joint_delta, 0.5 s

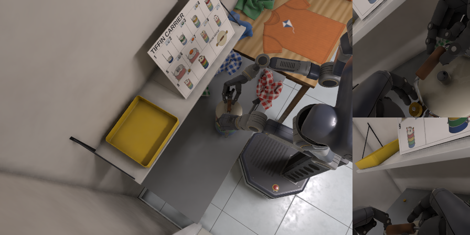R joints -31 3 13 86 65 -54 -2, 403 107 301, -31 85 -44, 94 34 0, 9, tips 15 29 124, 15 64 125, 6 43 74, -10 40 66, -21 39 60. L joints 27 -25 -23 122 -11 -62 3, 355 197 256, 0 0 -100, -99 -17 0, 28, tips 15 -26 124, 25 -70 125, 6 -69 125, -10 -41 59, -22 -41 54. Torso joints 843. Base. Camera 207 579 1484, 29 -21 -93, -82 -55 -13

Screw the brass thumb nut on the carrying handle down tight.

R500501500499500500500498t500502499i500500500m500500500r500500500l500500499 L554497379479305464749501t500501500i499501500m500500501r500502505l501501505 B500500500
